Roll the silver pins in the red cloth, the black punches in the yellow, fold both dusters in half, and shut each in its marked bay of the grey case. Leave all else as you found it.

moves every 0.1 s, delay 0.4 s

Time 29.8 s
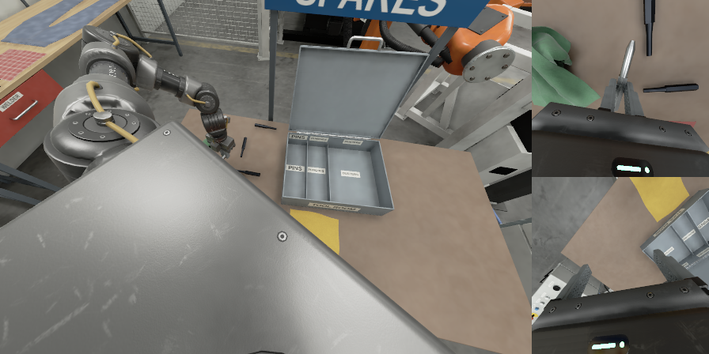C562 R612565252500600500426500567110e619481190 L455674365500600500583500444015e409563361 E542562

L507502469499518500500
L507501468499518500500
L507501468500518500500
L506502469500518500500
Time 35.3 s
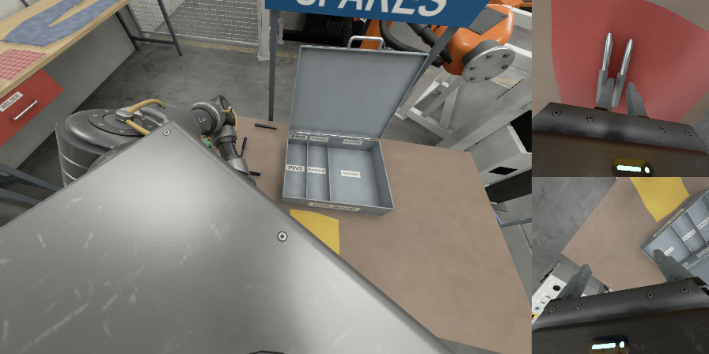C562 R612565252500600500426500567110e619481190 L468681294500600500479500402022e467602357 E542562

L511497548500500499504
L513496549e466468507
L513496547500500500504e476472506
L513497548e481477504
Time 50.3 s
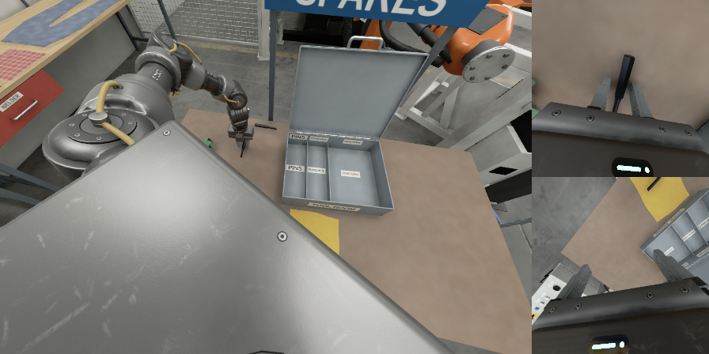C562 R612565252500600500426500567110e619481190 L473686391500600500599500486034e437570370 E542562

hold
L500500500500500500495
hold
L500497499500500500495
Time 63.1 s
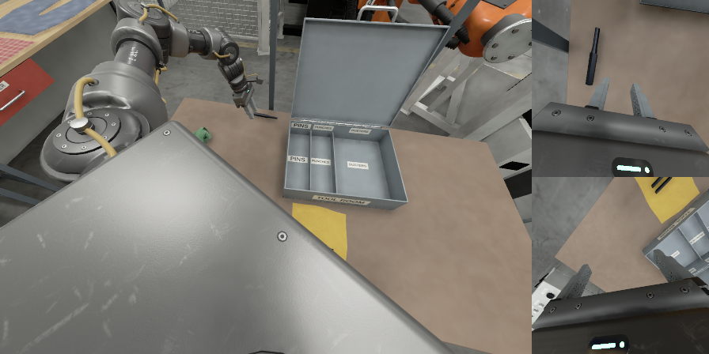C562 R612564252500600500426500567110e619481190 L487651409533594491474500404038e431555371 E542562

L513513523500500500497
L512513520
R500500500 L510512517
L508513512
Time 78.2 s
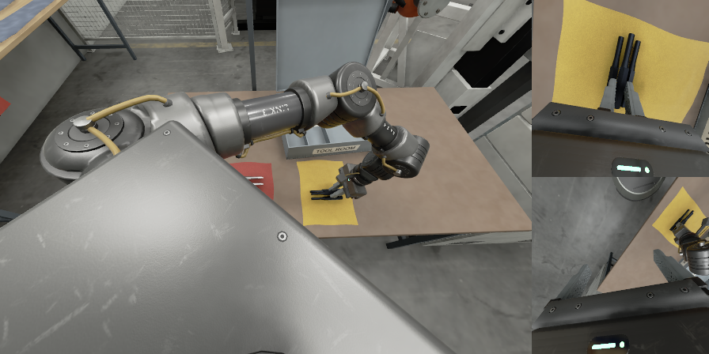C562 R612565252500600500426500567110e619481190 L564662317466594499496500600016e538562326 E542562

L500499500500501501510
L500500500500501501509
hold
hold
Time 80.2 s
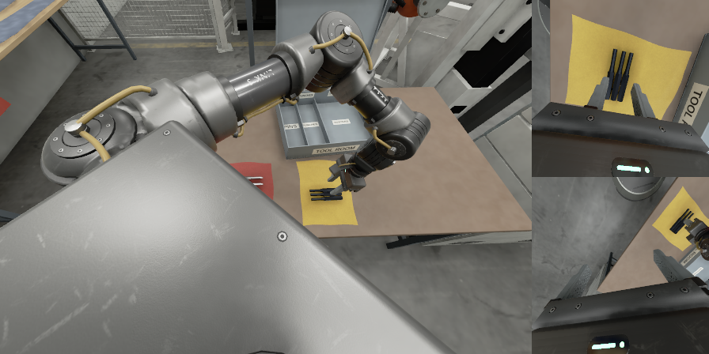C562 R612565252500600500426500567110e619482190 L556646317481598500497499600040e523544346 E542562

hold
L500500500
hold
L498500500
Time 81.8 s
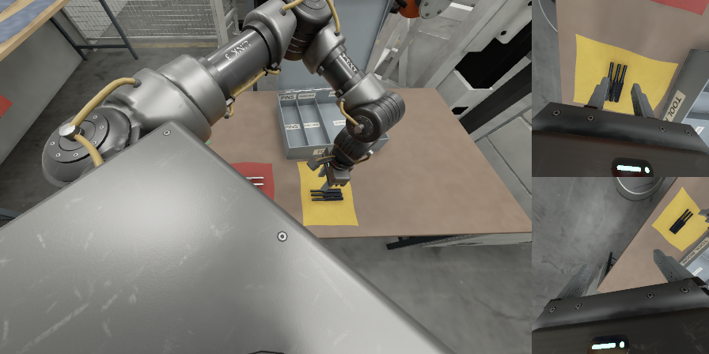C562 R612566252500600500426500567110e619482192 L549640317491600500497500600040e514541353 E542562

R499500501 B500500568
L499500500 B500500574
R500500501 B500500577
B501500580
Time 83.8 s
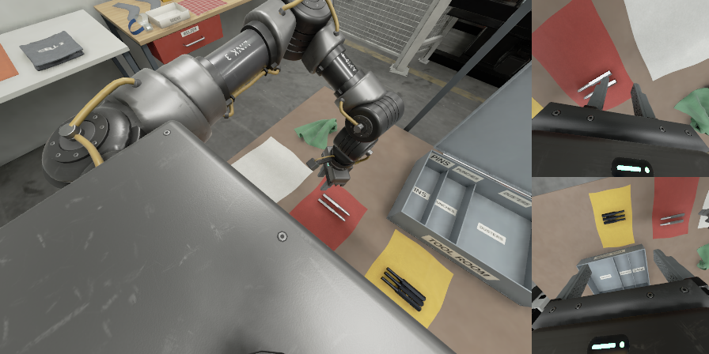C562 R612565252500600500426500567110e619482190 L549640317492600500497500600040e516541353 E542562

E495500
E474498
E442495
E410491
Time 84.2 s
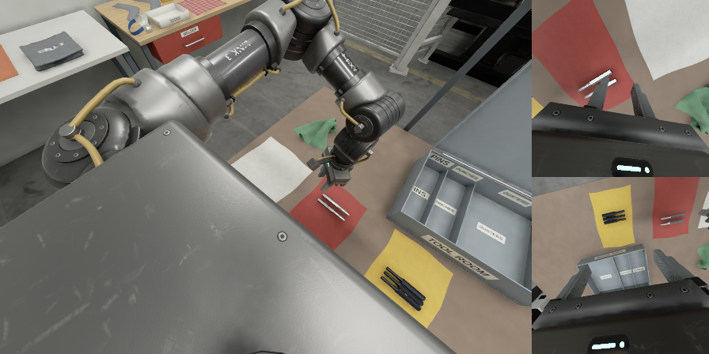C562 R612565252500600500426500567110e619482190 L549640317491600500497500600040e516541353 E542562

E388489
E383488
E397490
E428493
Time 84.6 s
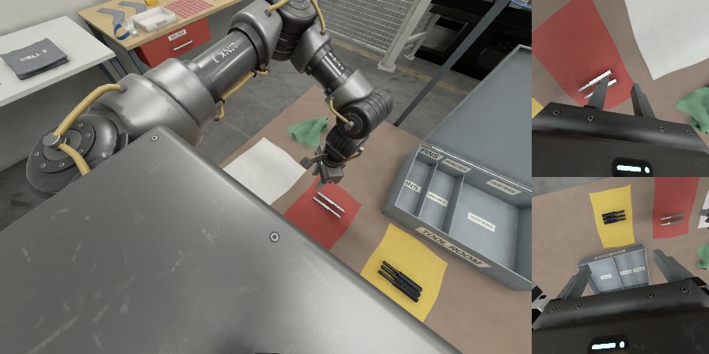C561 R608566267500600500418500557110e624482206 L537641323492600499483500599040e499541353 E534561

hold
hold
hold
hold
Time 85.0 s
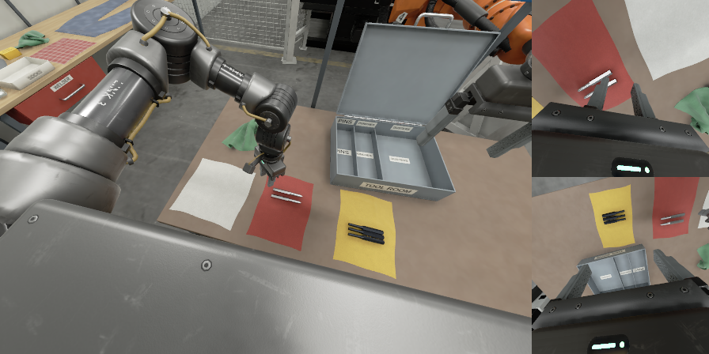C559 R581566311500600500401500513110e622483264 L492641329493600495440500580040e444542339 E507559

hold
hold
R499502500500499500493 L500500500500501500500
R491515504500493500500e500511517 L500502503500504500500
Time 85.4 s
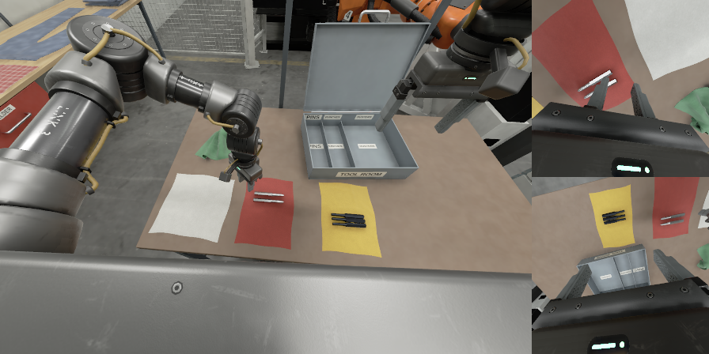C558 R573567318500600500400500504110e618483275 L483642327494600494433500575040e435542333 E502558

R483528508500486500485e496518530 L501505506500508499497
R480536511500482500500 L501507509500510499500
R479537511500482500493 L501507510501511499500
R479536510500482500500 L501506508501510498500
R479535508500482500492 L501506507500510498500
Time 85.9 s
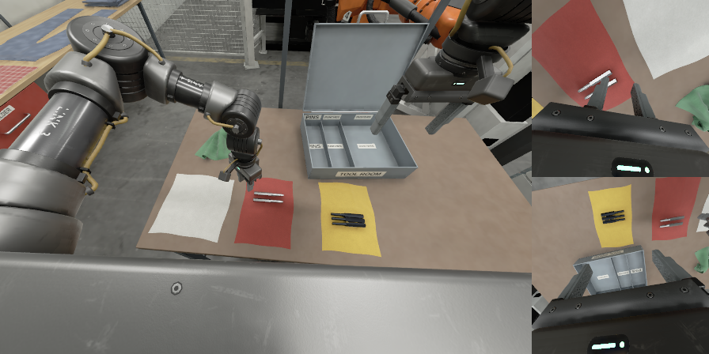C558 R569573320500600500400500494095e617487282 L483642329494600495438500578040e435542334 E502558

R479535508501482501500e481516528 L500506507500510499500
R479536510501482501493 L501506508501511499500
R480535511500482500500 L501506508501511499497
R480536510500482500492 L501506508501510499500
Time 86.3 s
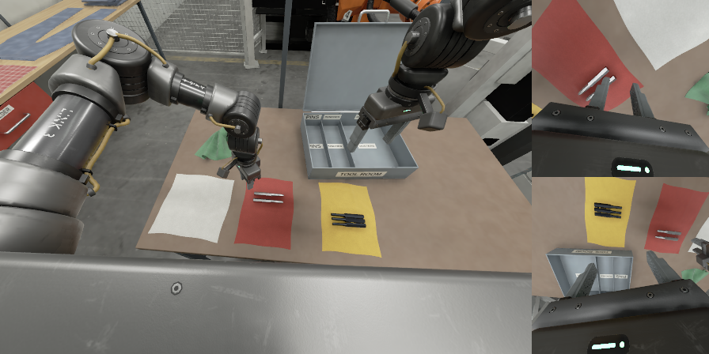C558 R561588324501600499405501467080e611494295 L484645332495600496451501587037e435544333 E502558

R479536510501482500500 L501506508500510499500
R479536510501482501493e477523523 L501506508500510499500
R480535509500482501500 L501506507501511499500
R480535509500482500493 L501506508501511499500
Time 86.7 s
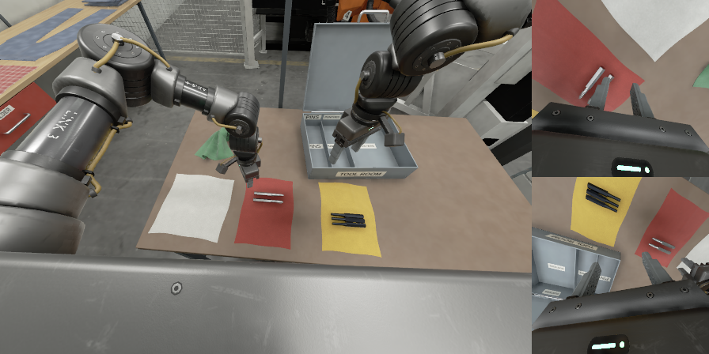C558 R552603328501600499417500443065e601502307 L484648335496600498465501594034e436545333 E502558

R480535510501482500500 L502505508500510499500
R479537510501481500492 L502506508500510499497
R479536510500482500500 L501506508501510499500
R479535510500482500493 L501506507501510498500e501500500
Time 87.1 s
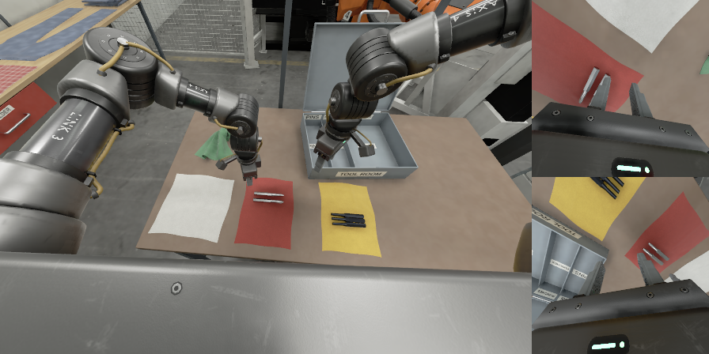C558 R544619332500600499435500424051e591512317 L484651339497600499480501598034e437546333 E502558

R479536510501482501500e482538513 L501506507500510498500
R480536509501482501494e486541511 L501507507500509499500
R482536509500483500500e481534508 L501509507501508500500
R484534509501485500500e479529506 L501509506501506499500
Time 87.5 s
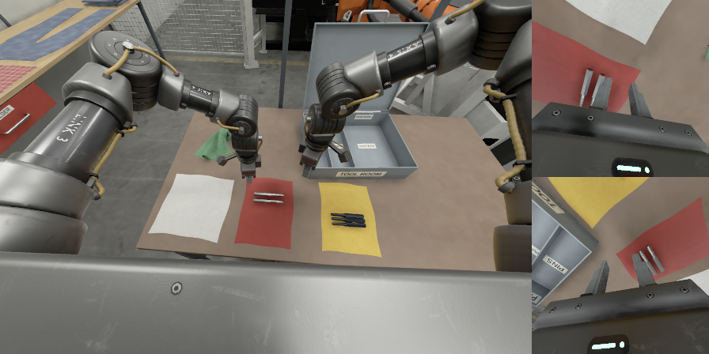C558 R535634336501600499458500409036e580525324 L485653342499600499495500600031e437547333 E502558

R487530507501489500500e486529504 L500510505500504499500
R491528505501493500500e493530503 L499511504
R494527504500495500500 L501512503500501500500
R495525504500496500500 L502511503
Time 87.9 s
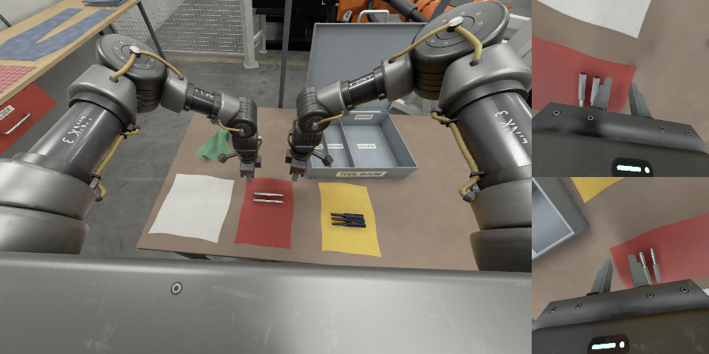C558 R527649340500600500482500402030e572540328 L485657345500600500506500600031e438549333 E502558

R497516503500497500500 L501507502
hold
hold
hold
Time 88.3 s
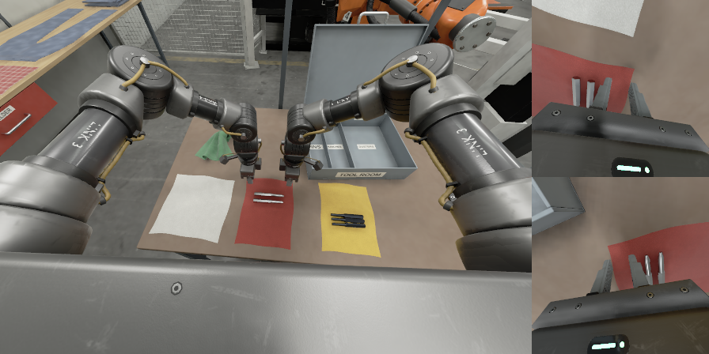C558 R524662342500600499491500400030e568552328 L486663347500600500508500600031e440554333 E502558

hold
L500500500
hold
L501500501
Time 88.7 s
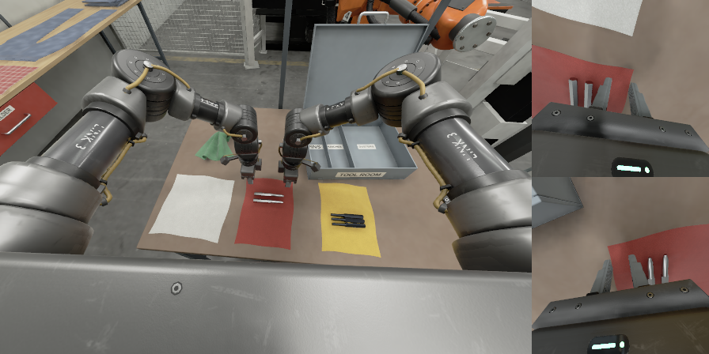C558 R524663343500600500492500400030e568553329 L486663347500600500508500600031e440554333 E502558

hold
hold
hold
R499506499 L500506499
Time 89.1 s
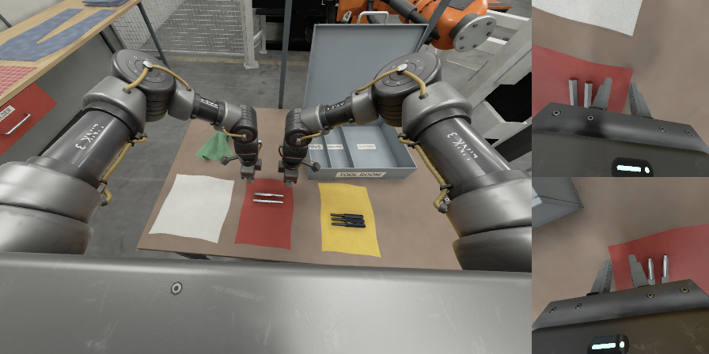C558 R524663343500600500492500400030e568553328 L486663347500600500508500600031e440554333 E502558

R499512499501500501500 L500512499
R499514499 L501514499
R500512500e503514499 L501511500
R499509500e502512499 L501509499
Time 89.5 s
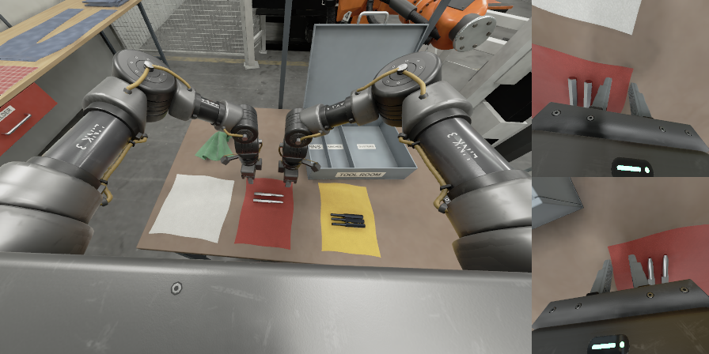C558 R523664343500600500492500400030e567554328 L486664347500600500508500600031e441555333 E502558

R500506499e504512499 L500506499
R499502500e503505499
hold
R500500500 L500500500500500501497
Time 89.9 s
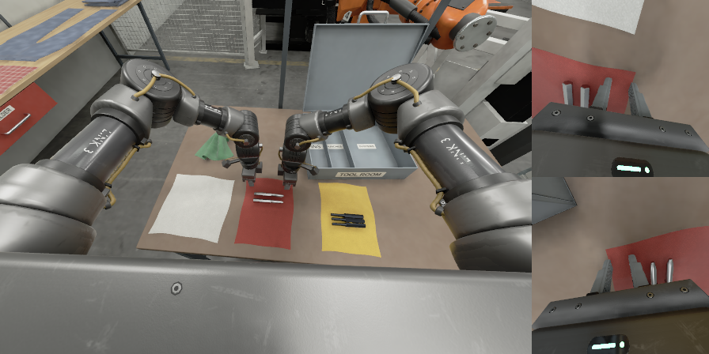C558 R523668342500600500492500400030e568558328 L486668347500600500508500600031e441558333 E502558

hold
hold
hold
hold
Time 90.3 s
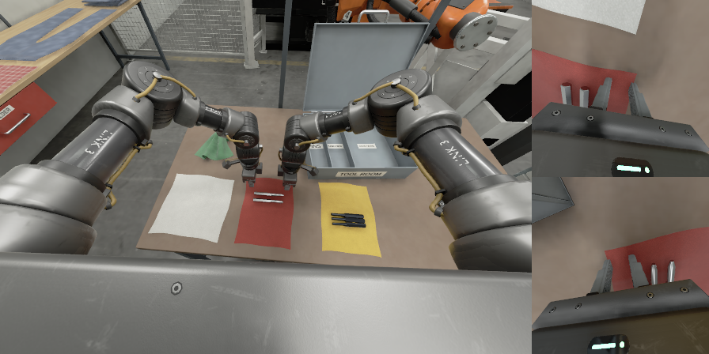C558 R523669343499600501492500400030e569560328 L486669347500600500508500600030e442559333 E502558

L500501500
R500501500
R500503500 L500502500500500500503
R500504500 L500502500500500500503
L500503500500500500503
R500503500 L500503500500500500497
hold
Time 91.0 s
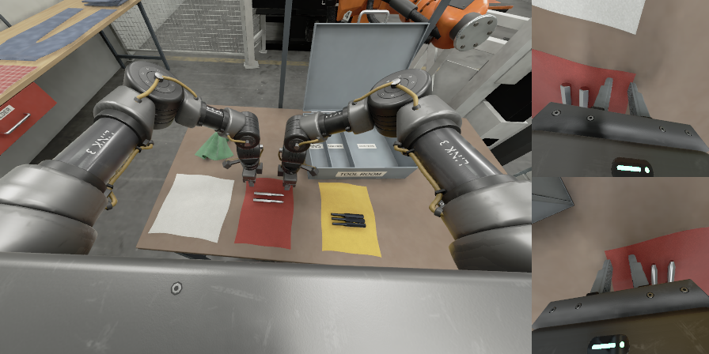C558 R523669343500600501492501400030e568560328 L486669347499600500508500600028e442559333 E502558

hold
R500503499500500500495 L500503500500500500497
R500503498 L500503499
R500503498500500500490 L500503498500500500496
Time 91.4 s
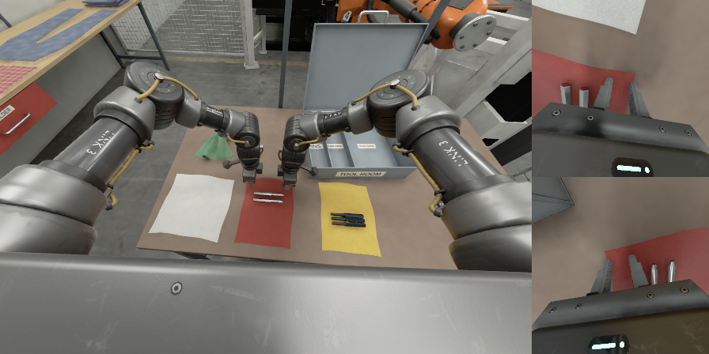C558 R523669343500600500492500400030e568560328 L486669347499600500508500600028e442559333 E502558

R500503498 L499502497
R500503498500500500497 L499503497499500500496
R500503497 L499503497
R500503497500500500496 L500503497500500500495
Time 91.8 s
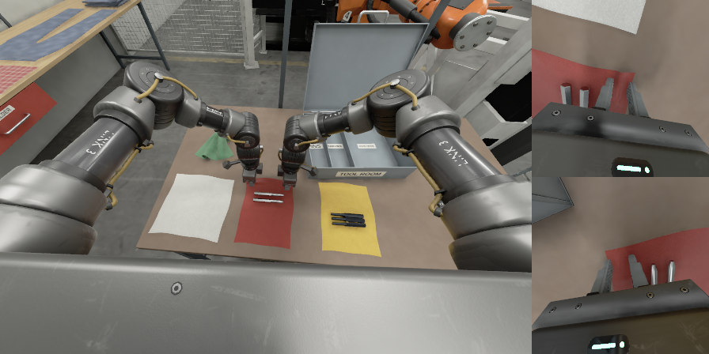C558 R523669342500600500492500400020e568560328 L486669347500600501508500600022e442559333 E502558

R500503497 L500503497
R500503497500500500497 L499503498500500500497
R500503497 L499503497
R500503497499500500497 L499503497499500500497
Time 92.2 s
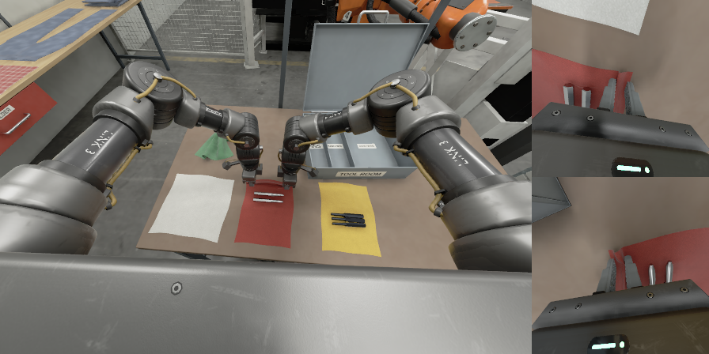C558 R523669342500600501492501400013e568560328 L486669346500600500508500600013e442559333 E502558

R500503497 L499503497
R500503497 L499503497
R500503496 L499503497
hold
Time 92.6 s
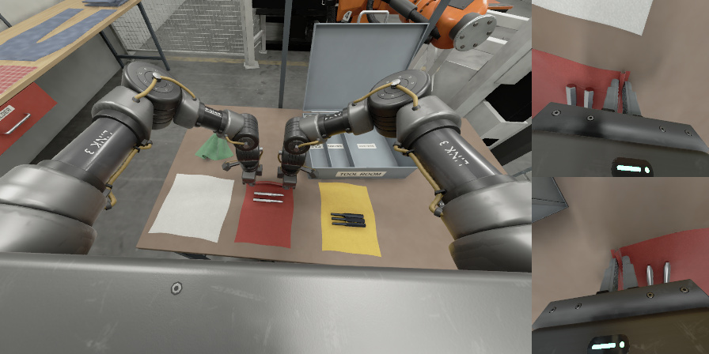C558 R523669341500600501492501400007e569560328 L486669345500600501509499600007e441559333 E502558

L499503498
hold
hold
hold
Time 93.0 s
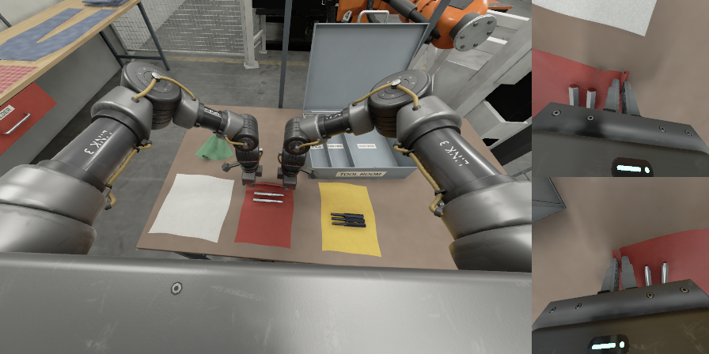C558 R523669340500600500492500400007e569560328 L486669344500600500509500600007e441559333 E502558

R500497497502500502500 L499497497502500498500e488501500
R500491495505500504500 L499491495504500496500e477503500
R499488494507500505500 L499488493506500495500
R499488492508500504500 L499488491508500495500
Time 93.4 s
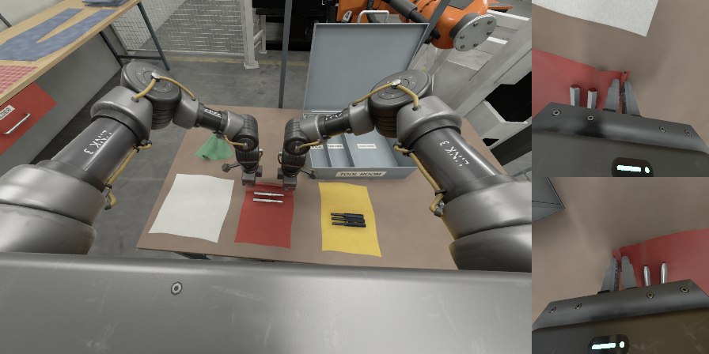C558 R523669340500600500492500400007e569560328 L486669344500600500509500600007e441559333 E502558

R500489490509500504500 L499489490509500495500
R500491489510499503500 L499491489509500495500
R500493488511499503500 L499494489510501495500
R499495488511500503500 L499495488510501496500
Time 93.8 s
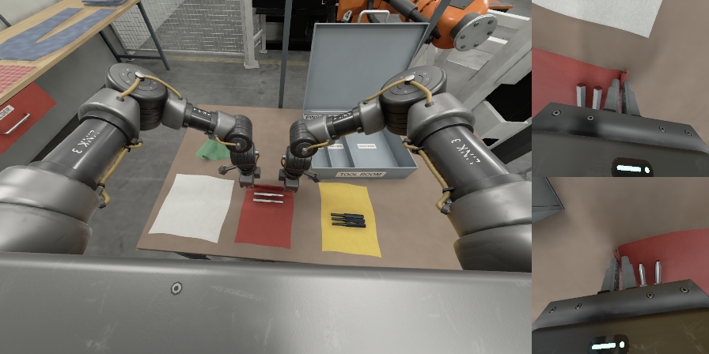C558 R523665337494599510492509401007e575558328 L486665341507599509508491599007e432559333 E502558

R499497487510500502500 L499497487510501496500
R500500487510499502500 L498499487510501496500
R499502487510499502500e496514499 L498501487509501497500
R499503487510499501500e495521498 L498503487509501497500
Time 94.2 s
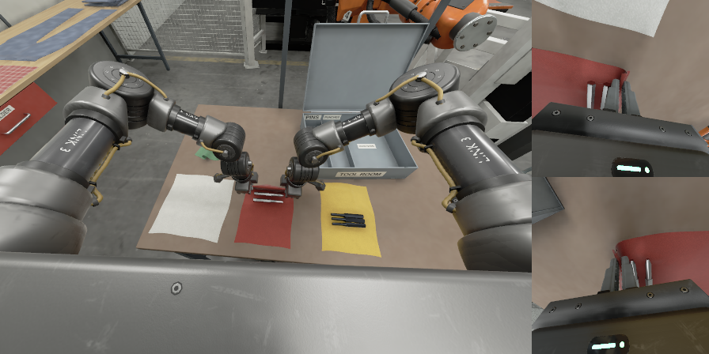C558 R522662332489596525491524403007e578557327 L486662336514596523508476597007e427559333 E502558

R500504487510499500500e489521498 L499504487510500498500e502518499
R500504487510500500500 L498504487510500498500e501524496
R500505487510500499500 L498505488510500499500e507523497
R500506488509500499500 L498506488509500500500
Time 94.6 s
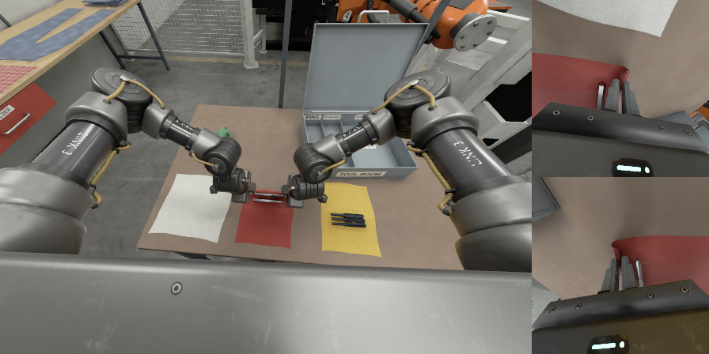C558 R522662327486591538492538408007e576563327 L485662330519592535508463592007e426562332 E502558

R500506488509500499500e450511496 L498506488509500500500
R500506489508501499500e437508492 L499506489509500500500
R500503494506500499500 L499504494506500500500
L499502498
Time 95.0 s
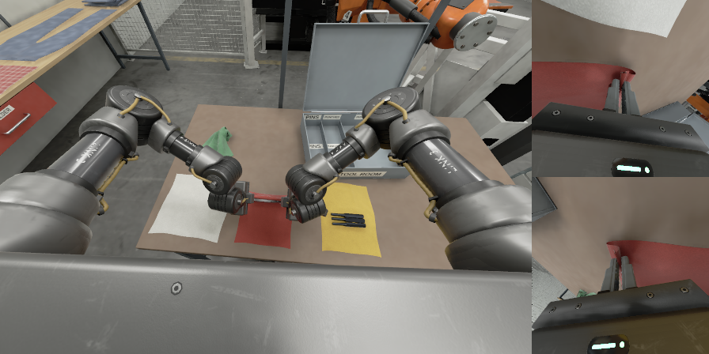C558 R521664321486585551492550414007e566570327 L485664325521585548507450586007e429571331 E502558

hold
hold
hold
L499500500
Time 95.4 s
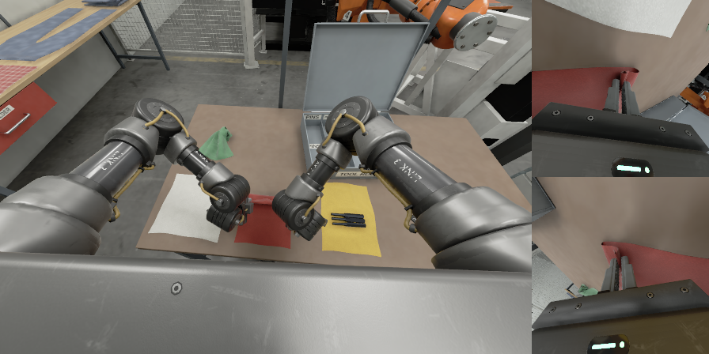C558 R521665318486581558493557418007e550572325 L485665322522581555507443582007e437576330 E502558

hold
R500500500
hold
R501501499500501499500 L500501499
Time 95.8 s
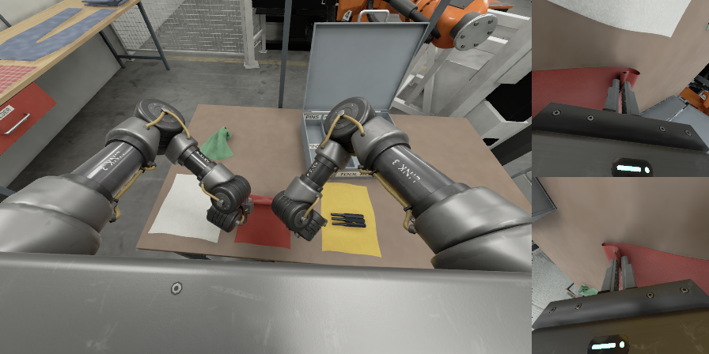C558 R521665318486581558493557418007e549572324 L484665322522581555507443582007e437577330 E502558

R500502498 L500502498
R500502498500501499500 L500502498
hold
L500501500
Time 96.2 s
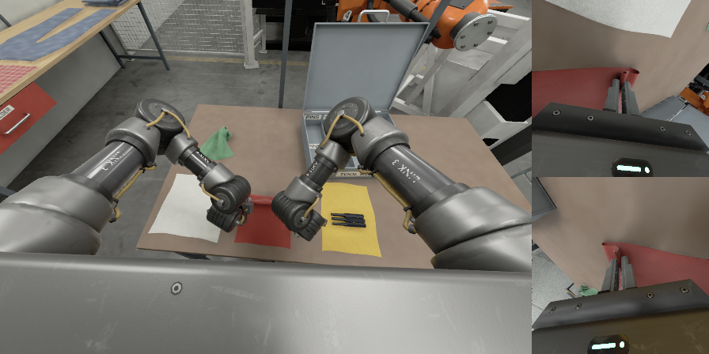C558 R521665318487581558493557418007e548572324 L484665322522581555507443582007e437577329 E502558

hold
hold
R500500499500500500513 L499500500500500500513
hold
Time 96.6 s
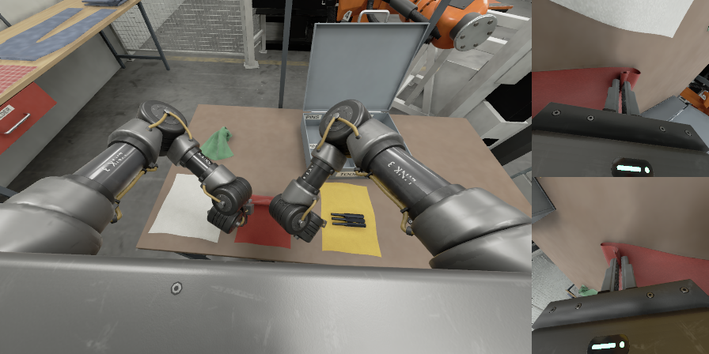C558 R521666318488581558493558419007e547573324 L485666321522581555507443582007e438577329 E502558

hold
hold
hold
hold
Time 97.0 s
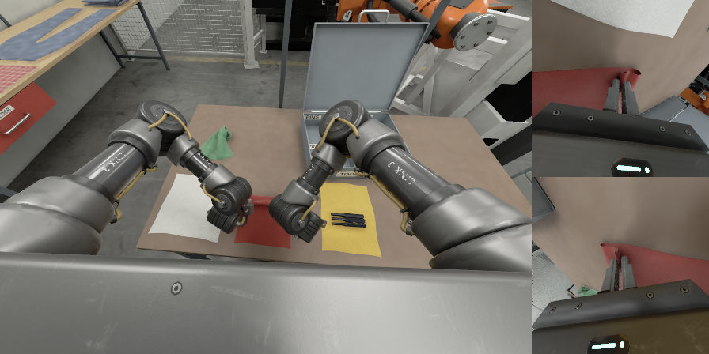C558 R521666318488581558493558419010e547573324 L484666322521581555507443582016e437577329 E502558

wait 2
R500495497497500500503 L500495496498500500503
R500489493494500500504 L500489492496500500505
R499486490493500501500e505477506 L500486490494500500500
R498488488492500501503e502474505 L499488488492500501500
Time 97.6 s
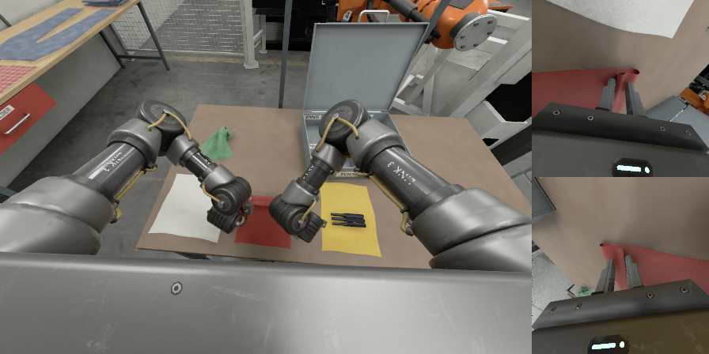C558 R521666318488581558493558419020e547573324 L484666322521581555507443582020e437577329 E502558

R497491484487500500500e516476506 L497492484488500502500
R496494479483500500500e531483508 L496494480484499502504
R495495478481500500500 L496495478482499503500
R494496476481500500503 L497495477481500503500
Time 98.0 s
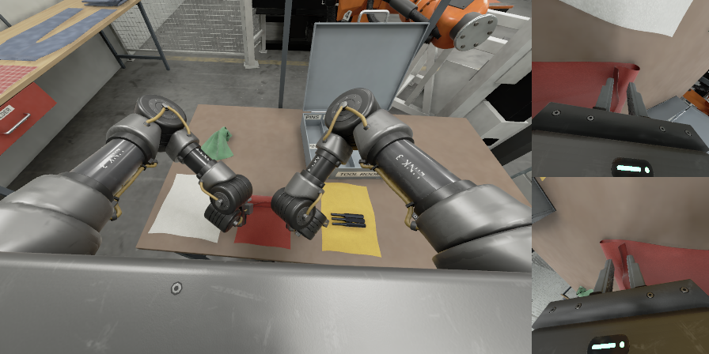C558 R521661314487586550492550413027e548565326 L484661317521585548507450586025e438573331 E502558

R494498474482500500500 L497498474482500503500
R495499473484501499500 L496499473484500503500
R496503472487501498500 L496503472487500504500
R497507471489500497500 L496507471490499505500
